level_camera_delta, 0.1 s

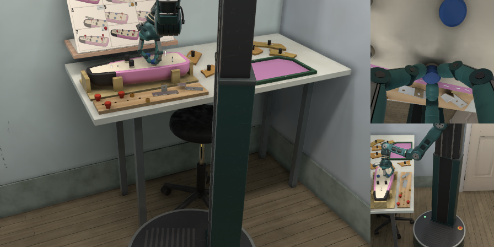R -126 643 1661, 6 100 -4, 99 -5 15, 19, tips 0 -18 150, 14 8 150, -16 9 150. Base. Camera 1549, 0 49 87, 100 -1 0

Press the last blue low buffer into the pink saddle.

R501500498500500500501t500528483i466481472m535480472 B500500500
